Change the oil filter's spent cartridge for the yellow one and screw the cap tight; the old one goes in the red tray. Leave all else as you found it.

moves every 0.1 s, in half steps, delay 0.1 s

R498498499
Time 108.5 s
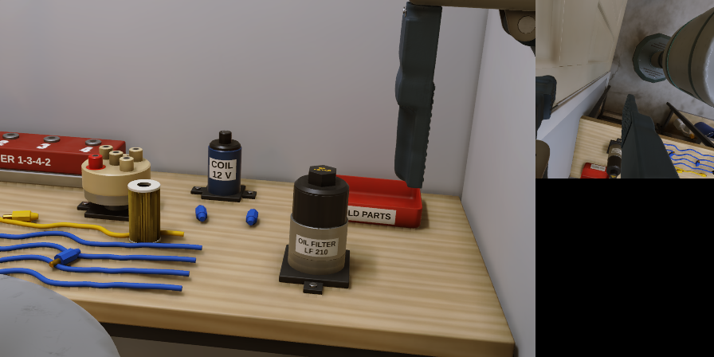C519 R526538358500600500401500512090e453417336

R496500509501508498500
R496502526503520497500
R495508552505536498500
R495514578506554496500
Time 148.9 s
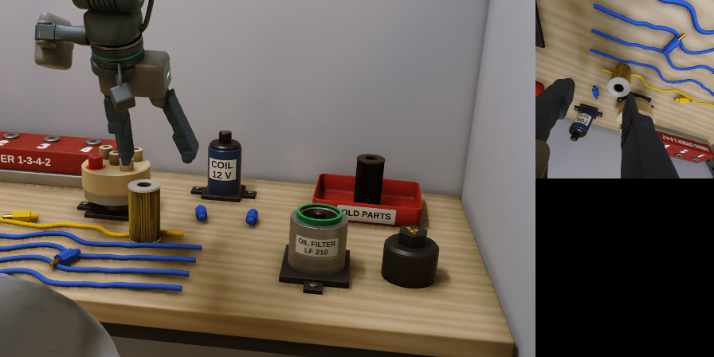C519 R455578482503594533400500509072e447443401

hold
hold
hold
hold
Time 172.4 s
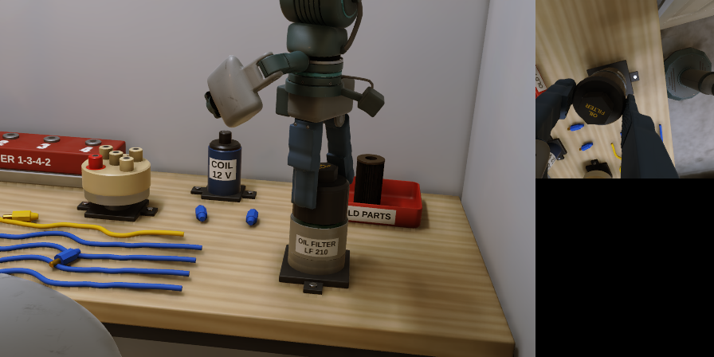C519 R515582459500600500437500422071e480452399

R483498521500588500500
R487498527500600500500
R490498531500602500500
R498498532501602498500
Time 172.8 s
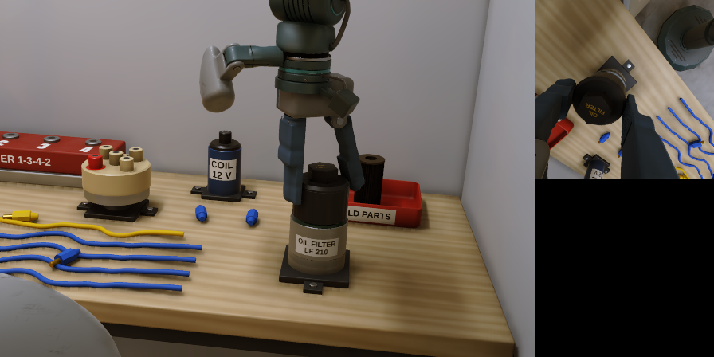C519 R512582463500600499405500470070e478453401

R503498531503602499500
R510498530503600499500
R515498527501600496500
R521498523501602496500
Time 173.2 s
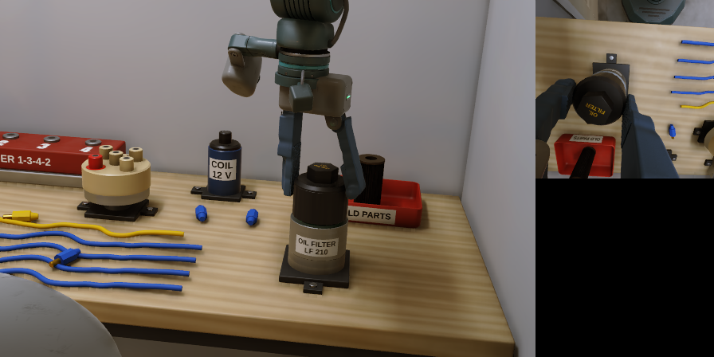C519 R512582469499600499410500544070e479457404

R524498520501602496500
R529498514500600496500
R531498508500600496500
R532498502498602495500
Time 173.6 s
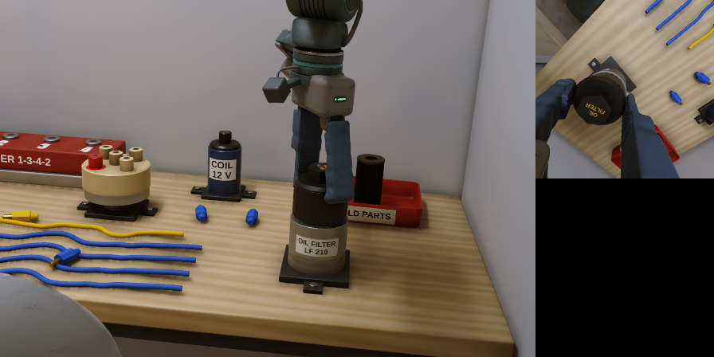C519 R517582474498600500464499593070e481461406

R531498497498602495500
R530498490497600497500
R527498485497600497500
R525498480496602499500
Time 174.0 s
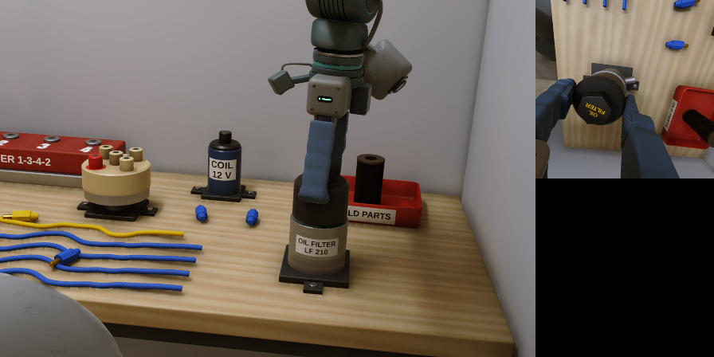C519 R523582474499600501538499593070e484463406

R520498476496602499500
R515498472496600500500
R510498469496600500500
R504498467496600500500
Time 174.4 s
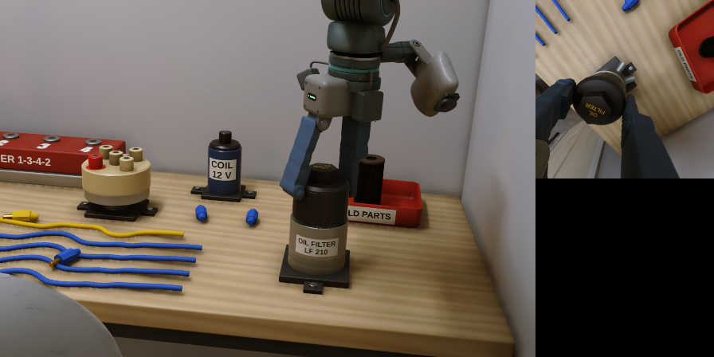C519 R528582469500600502591499541070e487461403

R500498468496596500500
R495498474497576501500
R494498483497550501500
R495498490497524501500
